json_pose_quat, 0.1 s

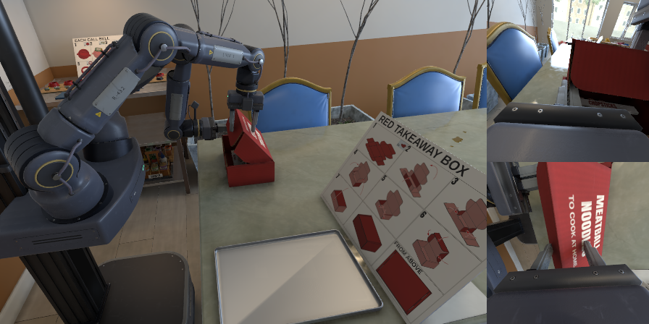R 520 93 170, -14 0 -99, 99 0 -14, 62. L 501 220 117, 99 5 -11, 6 -100 5, 2. Base. Camera 421 -770 571, 9 85 -52, 99 -14 -5
{"right": {"position": [0.520, 0.093, 0.170], "rotation": [0.053, -0.704, -0.706, 0.050], "gripper": 0.062}, "left": {"position": [0.501, 0.220, 0.117], "rotation": [0.000, 0.745, 0.040, 0.666], "gripper": 0.002}, "base": [0.000, 0.000, 0.000]}

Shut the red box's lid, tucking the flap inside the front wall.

{"right": {"position": [0.520, 0.092, 0.167], "rotation": [0.052, -0.705, -0.706, 0.048], "gripper": 0.061}, "left": {"position": [0.501, 0.220, 0.118], "rotation": [0.003, 0.743, 0.042, 0.668], "gripper": 0.020}}
